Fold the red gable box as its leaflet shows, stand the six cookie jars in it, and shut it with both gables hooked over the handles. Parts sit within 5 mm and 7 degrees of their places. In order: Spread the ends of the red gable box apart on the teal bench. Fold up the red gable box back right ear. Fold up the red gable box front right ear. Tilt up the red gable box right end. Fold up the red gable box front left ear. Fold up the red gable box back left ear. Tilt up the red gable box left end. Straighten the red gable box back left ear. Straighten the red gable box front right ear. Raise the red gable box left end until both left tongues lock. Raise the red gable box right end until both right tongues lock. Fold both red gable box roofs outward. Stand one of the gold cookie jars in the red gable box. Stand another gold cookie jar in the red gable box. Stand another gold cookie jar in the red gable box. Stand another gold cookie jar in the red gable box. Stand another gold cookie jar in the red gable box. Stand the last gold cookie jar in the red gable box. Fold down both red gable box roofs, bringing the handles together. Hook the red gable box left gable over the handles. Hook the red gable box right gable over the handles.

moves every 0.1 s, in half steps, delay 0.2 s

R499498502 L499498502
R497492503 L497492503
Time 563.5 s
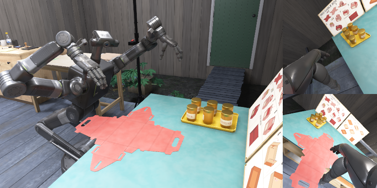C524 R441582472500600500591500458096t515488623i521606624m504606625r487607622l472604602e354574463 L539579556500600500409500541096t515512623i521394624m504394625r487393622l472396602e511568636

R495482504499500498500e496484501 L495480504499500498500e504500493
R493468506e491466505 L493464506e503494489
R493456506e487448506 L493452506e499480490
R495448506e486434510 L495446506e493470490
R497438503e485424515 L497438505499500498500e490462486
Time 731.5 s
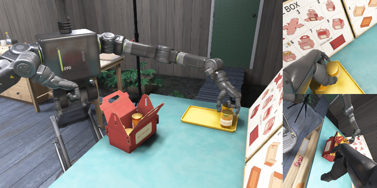C524 R428590428518597481573500569057t515498624i515596626m507544574r490541566l479539560e335576420 L591618457483596479423500564039t515490624i515416626m506457574r490460566l478461560e529569542

hold
Li500504500
Lt500497500i500505500
Lt500497500i500505500
Lt500497500i500501500
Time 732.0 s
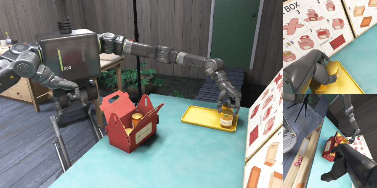C524 R428590428518597481573500569057t515498624i515596626m507544574r490541566l479539560e335576420 L591619457483596479423500564031t515485624i515420626m506457574r490460566l478461560e529569542

Li501504500
Lt501492499i501509499m500500498r500500498l501499498
Lt501488498i501514497m500500497r500500497
Lt501487498m500500497r500500497l501500497
Lt501486498i501514498m500500497r500500497l500500498
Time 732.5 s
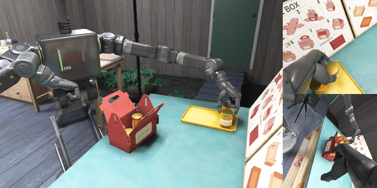C524 R428590428518597481573500569057t515498624i515596626m507544574r490541566l479539560e335576420 L591619457483596479423500564029t515484624i515423626m506457573r490460565l479461558e529569542

Lt501485498m500500497r500500497l500500498
Lm500500497r500500497l500500498
hold
Lt501486498m500500497r500499497l501499498
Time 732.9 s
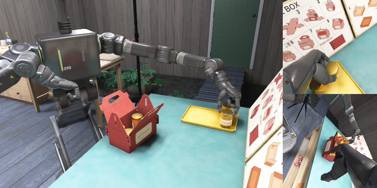C524 R428590428518597481573500569057t515498624i515596626m507544574r490541566l479539560e335576420 L591619457483596479423500564028t515484624i514424625m506457569r490460562l479460556e529569542

L498492501
L498476501m500500497r500499498l500499498
L498448501
L496406501m500499498r500499498l500499498
L486374502500502500500
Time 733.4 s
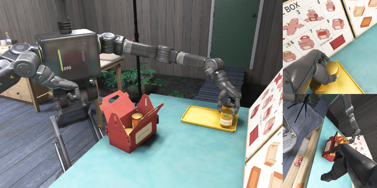C524 R428590428518597481573500569057t515498624i515596626m507544574r490541566l479539560e335576420 L591618457482596479423500564028t515483624i514424626m506457565r490459558l479459553e529569542

L460364507500508500500
L434378515500514500500m500499499r499498499e510458549
L402402520500520500500e509468566
L382422524500524500500
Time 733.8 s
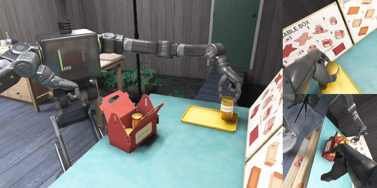C524 R428590428518597481573500569057t515498624i515596626m507544574r490541566l479539560e335576420 L589598457482596479424500565028t515483624i514424626m506456563r490458556l479458551e531562545

L366442526501528502500
L362448527501530502500
L358456526501530502500
L357460524501530502500
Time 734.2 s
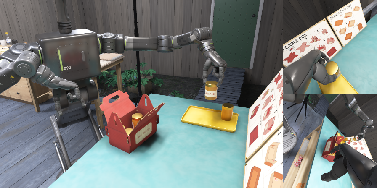C524 R427590429518597481573500569057t515498624i515596626m507544574r490541566l479539560e335576420 L569582461480596481434501575029t515483624i514424626m506455562r490457556l479458551e532557558

L356464521501530502500
L354466515501532502500
L354470505501532502500e501490502
L355474494501534502500
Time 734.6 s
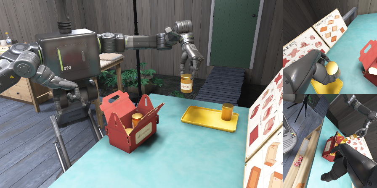C524 R428590428518597481573500569057t515498624i515596626m507544574r490541566l479539560e335576420 L542575466477596486449501586029t515483624i514424626m506455562r490457556l479458551e531556567

L354478477501534502500
L360484461501532502500
L366496439501532502500
L378512425501532502500t500486498i502514498e498508390
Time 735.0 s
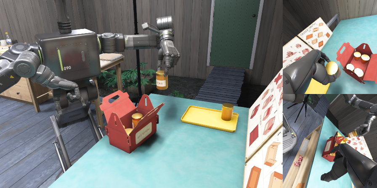C524 R427590429518597481573500569057t515498624i515596626m507544574r490541566l479539560e335576420 L516570465475596491468501595029t515483624i514424626m506455562r490457556l479458551e531554564

L390538421501532502500e490516395
L405564430500532500500e485528411
L428598452500528500500e487546448
L457612473498524501500
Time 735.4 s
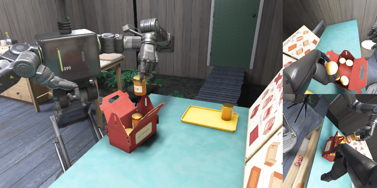C524 R427591428518597481573500569057t515498624i515596626m507544574r490541566l479539560e335577420 L492572452473596497488500599029t515483624i515424626m506455562r490457556l479458551e531556545

L481584491
hold
L499502502
hold
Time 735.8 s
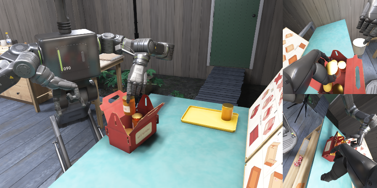C524 R427591428518597481573500569057t515498624i515596626m507544574r490541566l479539560e335576420 L482589445473596502504499600029t514483624i515424626m506455562r490457556l479458551e529564537

hold
hold
hold
L502498501
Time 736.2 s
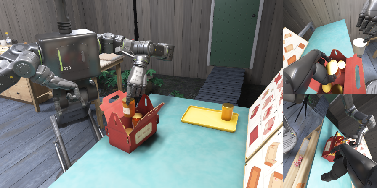C524 R427590428518597481573500569057t515498624i515596626m507544574r490541566l479539560e335576420 L482591445472596501504500600029t514483624i515424626m506455562r490457556l479458551e529565538

hold
hold
hold
L499536502
L499574502
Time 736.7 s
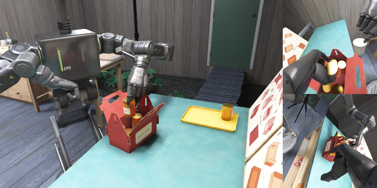C524 R427590428518597481573500569057t515498624i515596626m507544574r490541566l479539560e335576420 L482591445472596501504500600029t514483624i515424626m506455562r490457556l479458551e529565538

L495596506
L493586506500498500500
L492568509
L492554509
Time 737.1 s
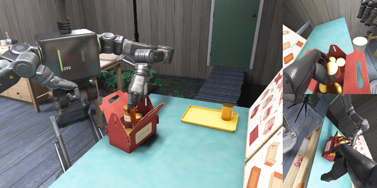C524 R427590428518597481573500569057t515498624i515596626m507544574r490541566l479539560e335576420 L482602445472596501504500600029t514483624i515424626m506455562r490457556l479458551e528570540

L491542507500496500500
L491534505
L491526507500496500500
L492518509t502486498
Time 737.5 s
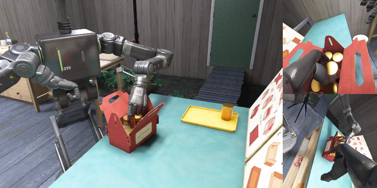C524 R427590428518597481573500569057t515498624i515596626m507544574r490541566l479539560e335576420 L481614446472596501503500600029t514483624i515424626m506455562r490457556l479458551e527575542

L496512507
L497508505
hold
hold
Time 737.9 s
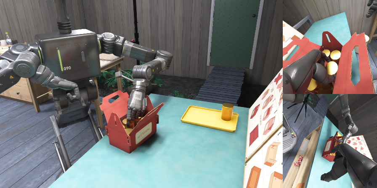C524 R427590428518597481573500569057t515498624i515596626m507544574r490541566l479539560e335576420 L479619447472596501501500600029t515483624i515424626m506455562r490457556l479458551e527577542

hold
Lt501493499i501507499
Lt499500500i500501500
Lt500501500i500499500
L498498501t500501500i500498500
Lt500502500i500498500
Lt500503500i500497500
Lt500504500i500497500
Lt501504500
Lt501504500
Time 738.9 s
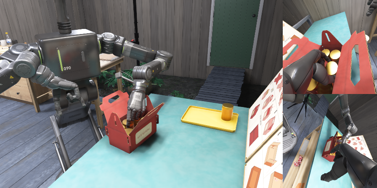C524 R427590428518597481573500569057t515498624i515596626m507544574r490541566l479539560e335576420 L479619447472596501501500600033t515486624i515421626m506455562r490457556l479458551e527577542

Lt501504500
hold
hold
hold
hold
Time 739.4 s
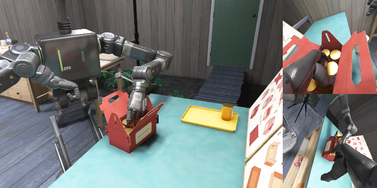C524 R427590428518597481573500569057t515498624i515596626m507544574r490541566l479539560e335576420 L479619447472596501501500600038t514489625i515419626m506455562r490457556l479458551e527577542

L501490502
L501480502t502502500e504486499
L504446499e507470494
L510400493499504498500
L520362490t501500500
L527348499498500494500t499498500m500501505r500501502l500501501
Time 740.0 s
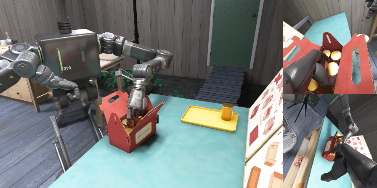C524 R427590428518597481573500569057t515498624i515596626m507544574r490541566l479539560e335576420 L480616447472596501501499600039t515490625i515419626m506455562r490457556l479458551e527575542

L546368524499494490500t499497500m500501506r500502506l501502505
L575406558499488484500m500500506r500501504l500501504
L603446583501484483500m500500506r500503504l500501503
L618472593501484483500m500500505r500502504l500500502
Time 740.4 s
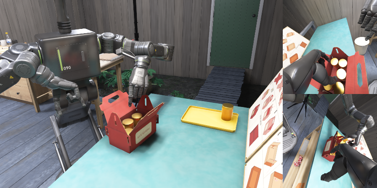C524 R427590428518597481573500569057t515498624i515596626m507544574r490541566l479539560e335576420 L485590447476597500501501600037t516489625i515418626m506456566r490458558l479460553e530564540

L626488584504484484500m500501504e503474612
L634502570503486482500l500500502
L639508550504486484500m500500501r500500502
L645514535504486484500r500499502l500500502
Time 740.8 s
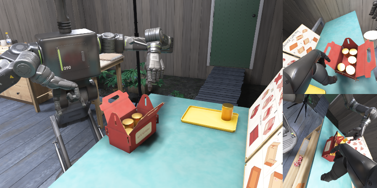C524 R427590429518597481573500569057t515498624i515596626m507544574r490541566l479539560e334576420 L507583463487599499491500600036t515488625i515418626m506456573r490461564l478460556e531558560

L646518524504484484500
L646522516503486482500l501500501
L648524509503486482500
L646524502504486484500l501501501
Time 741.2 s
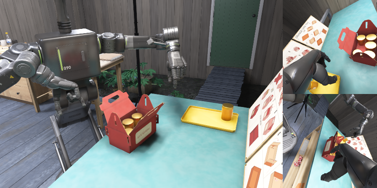C524 R427590428518597481573500569057t515498624i515596626m507544574r490541566l479539560e335576420 L534585471496600500482499598036t515488625i515418626m506456574r490460566l478460559e530557570

L647528497504486484500e506504463
L646530495504486484500
L646536495503486482500
L644542496501486483500
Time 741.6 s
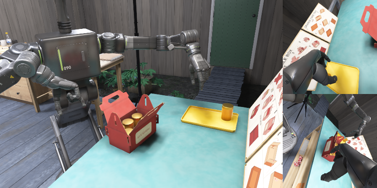C524 R428590428518597481573500569057t515498624i515596626m507544574r490541566l479539560e335576420 L563591473506600503473499596036t515488625i515418626m506456574r490460566l479461560e531558567

L626564495502488485500
L593592496501492489500
L553590497502494491500
L523554500
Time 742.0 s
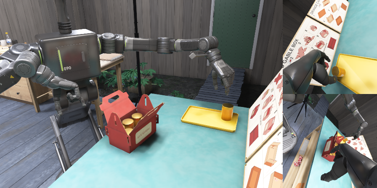C524 R428590428518597481573500569057t515498624i515596626m507544574r490541566l479539560e335576420 L588598473513599506465499594036t515488625i515418626m506456574r490460566l479461560e531560555

hold
L496498499
hold
hold
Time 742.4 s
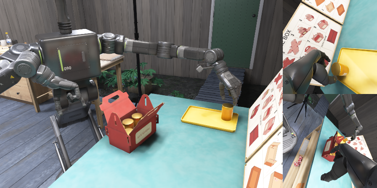C524 R428590428518597481573500569057t515498624i515596626m507544574r490541566l479539560e335576420 L598612473517598507462500592036t515488625i515418626m506456574r490460566l479461560e531565550

hold
L497496497
hold
L495494497
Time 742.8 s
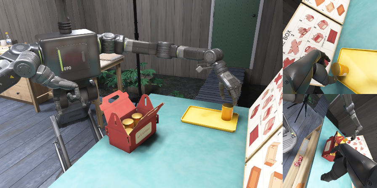C524 R428590428518597481573500569057t515498624i515596626m507544574r490541566l479539560e335576420 L598612472518598507462500592036t515488625i515418626m506456574r490460566l479461560e531565550

L496496499
hold
hold
L496512501t500503500i500497500
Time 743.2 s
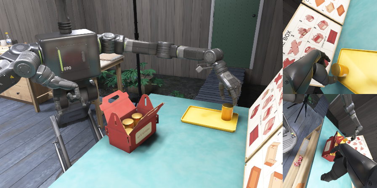C524 R428590428518597481573500569057t515498624i515596626m507544574r490541566l479539560e335576420 L598611472518598507462500592036t515488625i515418626m506456574r490460566l479461560e531565550

L497526503
L497534503
L499530502
L498518501
hold
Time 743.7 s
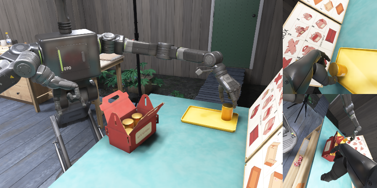C524 R428590428518597481573500569057t515498624i515596626m507544574r490541566l479539560e335576420 L598615472518598507462500592039t515490625i515416626m506456574r490460566l479461560e530566550

L496498499
hold
hold
hold
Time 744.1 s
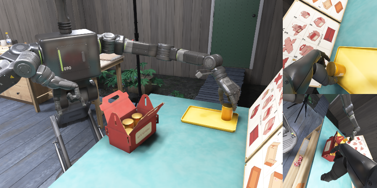C524 R428590428518597481573500569057t515498624i515596626m507544574r490541566l479539560e335576420 L598619472518598507462500592040t515491625i515416626m506456574r490460566l479461560e530568550

hold
L497496503
hold
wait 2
Lt500497500i500502500
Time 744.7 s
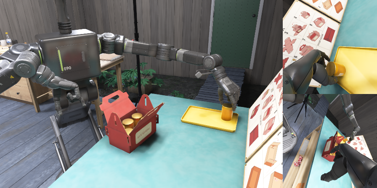C524 R428590428518597481573500569057t515498624i515596626m507544574r490541566l479539560e335576420 L597618472518598507462500592040t515491625i515416626m506456574r490460566l479461560e530568550

Lt500495500i500504500
hold
Lt500496500i500504500
Lt500497500i500505500
Lt500497500i500505500
Lt500496500i500506500
Lt500497499i500504499
Lt501492499i501508499m500500498r500500498l500500498
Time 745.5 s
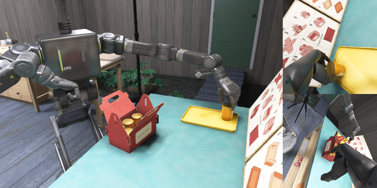C524 R428590428518597481573500569057t515498624i515596626m507544574r490541566l479539560e335576420 L597618472518598507462500592030t515485625i515423626m506456574r490460566l479461560e530568550

Lt501487498i502513498m500500497r500500497
L498496501m500500497r500500497l501500497
Lt501486498i501514498m500500497r500500497
Lm500500497r500500497l501499497
Lm500500497r500500497
Lm500500497r500500497l500500498
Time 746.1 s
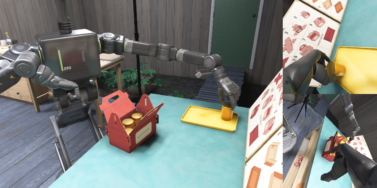C524 R428590428518597481573500569057t515498624i515596626m507544574r490541566l479539560e335576420 L597619472518598507462500592029t515484624i516424626m506456571r490460563l479461557e530568550

Lm500500497r500499497l500500498
L498486501
L498468501m500500497r500499498l500499498
L496430501e506468505
